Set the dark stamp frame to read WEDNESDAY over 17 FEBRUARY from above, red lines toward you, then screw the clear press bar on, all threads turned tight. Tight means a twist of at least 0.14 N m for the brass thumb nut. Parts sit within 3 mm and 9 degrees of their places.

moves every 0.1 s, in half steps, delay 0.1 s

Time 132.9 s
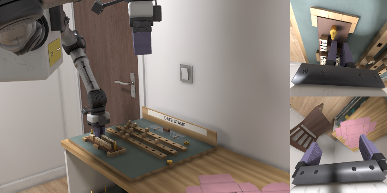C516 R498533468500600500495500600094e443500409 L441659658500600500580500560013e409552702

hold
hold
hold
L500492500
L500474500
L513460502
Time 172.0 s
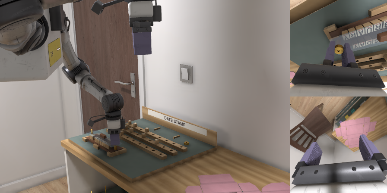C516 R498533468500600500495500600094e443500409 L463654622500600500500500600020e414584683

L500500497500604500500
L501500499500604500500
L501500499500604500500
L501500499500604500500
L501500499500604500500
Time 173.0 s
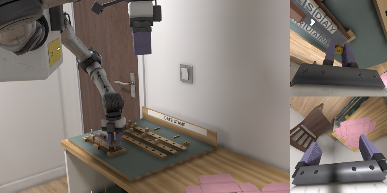C516 R498533468500600500495500600094e443500409 L463654622500600500593500464020e431573688

L501500499500604500500
L501500499500604500500
L501500499500604500500
L501500499500604500500
L501500499500604500500
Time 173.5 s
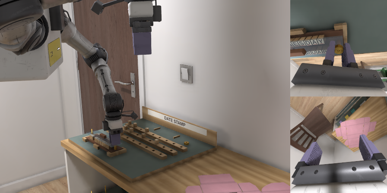C516 R498533468500600500495500600094e443500409 L463654622500600500524500403020e438568689

L501500499500604500500
L501500499500604500500
L501500499500604500500
L501500499500594500500
L501500499500572500500
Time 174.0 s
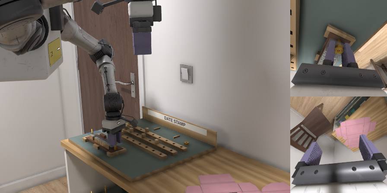C516 R498533468500600500495500600094e443500409 L463654622500600500434500425020e446563688

L501500499500546500500
L501500499500520500500
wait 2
L501500499500500500510
L501500499500500500509
hold
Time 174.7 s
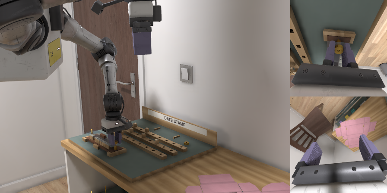C516 R498533468500600500495500600094e443500409 L463654622500600500416500446020e449561688

hold
hold
hold
L500500500500484500500
L499500499500460500500
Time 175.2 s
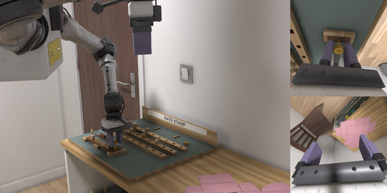C516 R498533468500600500495500600094e443500409 L463654622500600500416500446029e449561688

L497500500500432500500
L499500501500408500500
L500500500500394500500
L500500500500390500500
L500500500500390500500
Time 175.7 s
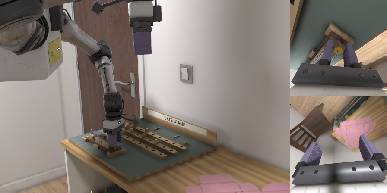C516 R498533468500600500495500600094e443500409 L463654622500600500467500406029e443565688

L500500500500390500500
L500500500500390500500e477516500
L500500500500392500500
L500500500500392500500
L500500500500390500500
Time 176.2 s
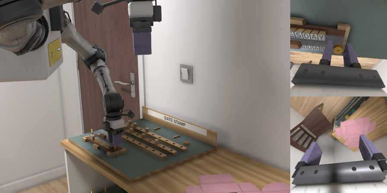C516 R498533468500600500495500600094e443500409 L463654622500600500563500423029e436570689

L500500500500390500500
L500500500500390500500
L499500499500390500500
L499500499500390500500
L500500500500390500500
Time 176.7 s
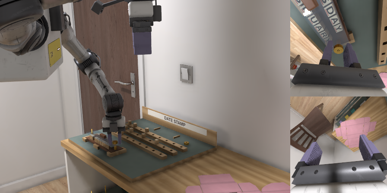C516 R498533468500600500495500600094e443500409 L463654622500600500599500514029e427575688

L500502500500390500500
L500502500500392500500
L500500500500392500500e472518488
L500500500500390500500
L501500501500390500500
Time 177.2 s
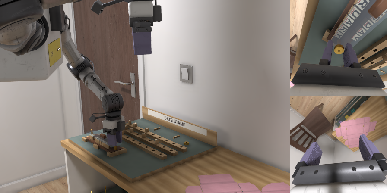C516 R498533468500600500495500600094e443500409 L463654622500600500541500591029e419580685

L500500500500390500500
L500500500500390500500
L500500500500402500500
L499500499500426500500
L500500500500452500500e486510489
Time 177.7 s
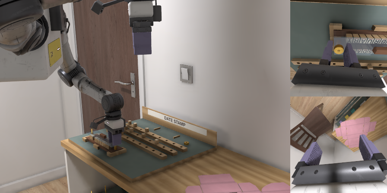C516 R498533468500600500495500600094e443500409 L463654622500600500446500584029e409587680

hold
L501500501500496500500
hold
hold
L500500500500500500471
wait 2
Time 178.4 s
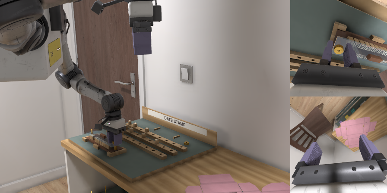C516 R498533468500600500495500600094e443500409 L463654622500600500429500570029e407588678

hold
hold
hold
L501500499500514500500
L501500499500538500500
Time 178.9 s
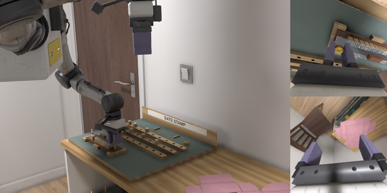C516 R498533468500600500495500600094e443500409 L463654622500600500429500570020e407588678

L501500499500564500500
L501500499500586500500
L501500499500598500500
L501500499500602500500
L501500499500602500500
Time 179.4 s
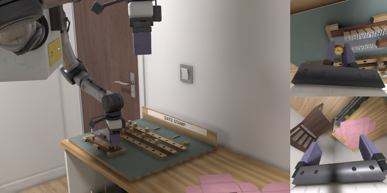C516 R498533468500600500495500600094e443500409 L463654622499600500483500599020e413584682

L501500499500602500500
L501500499499602499500
L501500499499602499500
L501500499500602500500
L501500499500602500500
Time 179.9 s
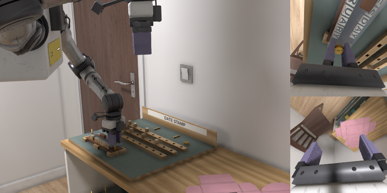C516 R498533468500600500495500600094e443500409 L463654622500600500570500571020e422578686

L501500499500602500500e534478509
L501500499500600500500
L501500499500602500500
L501500499499602499500
L501500499500602500500
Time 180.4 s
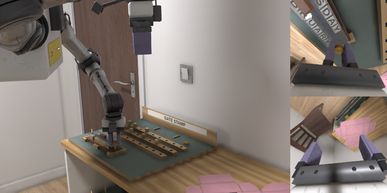C516 R498533468500600500495500600094e443500409 L463654622500600500599500485020e430573688

L501500499500602500500
L501500499500602500500
L501500499500602500500
L500500497500602500500
L500500497499602499500
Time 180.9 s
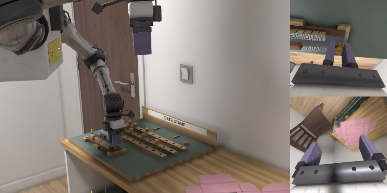C516 R498533468500600500495500600094e443500409 L463654622500600500545500411020e437569689

L501500499499588499500
L501500499500564500500
L500500497500540500500
hold
hold
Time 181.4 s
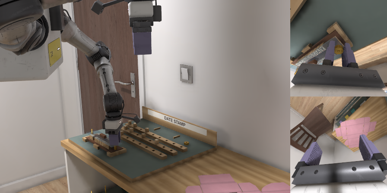C516 R498533468500600500495500600094e443500409 L463654622500600500479500402021e442566689

hold
L500500500500530500500
L500500500500558500500
L501500499500570500500
L500500500500566500500
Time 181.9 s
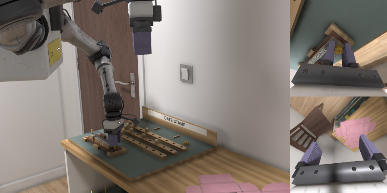C516 R498533468500600500495500600094e443500409 L463654622501600500458500409021e444565689

L500500500500542500500e520488497
hold
hold
hold
L500500500501500501510
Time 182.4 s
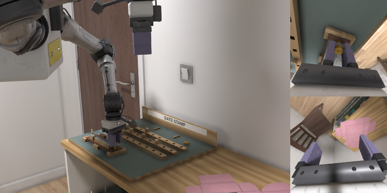C516 R498533468500600500495500600094e443500409 L463654622501600500432500427020e447563688

L500500500501500501509
hold
hold
hold
hold
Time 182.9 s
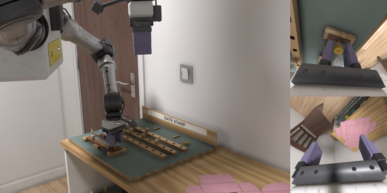C516 R498533468500600500495500600094e443500409 L463654622500600500432500427029e448563688

L500488500
L500468500499498499500
L518460504499480499500
L548470512500450500500
L578484516500422500500
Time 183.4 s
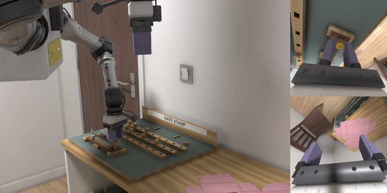C516 R498533468500600500495500600094e443500409 L465648622501600500440500420029e447560690

L596494521500404500500
L606498522500396500500
L609500522500394500500
L609500522500394500500
L607500523500394500500
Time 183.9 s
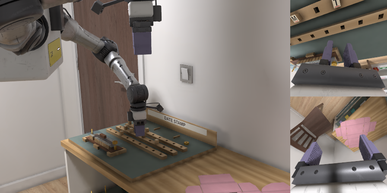C516 R498533468500600500495500600094e443500409 L492647628500600500527500404029e450561687

L609500522500394500500
L609500522500394500500
L609500522501394499500e541516459
L607500523501394499500e547514454
L606504522501396499500
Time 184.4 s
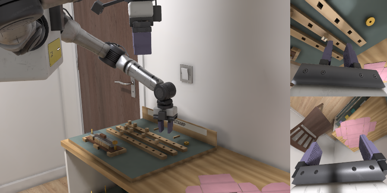C516 R498533468500600500495500600094e443500409 L521647634500600500595500470029e460566678

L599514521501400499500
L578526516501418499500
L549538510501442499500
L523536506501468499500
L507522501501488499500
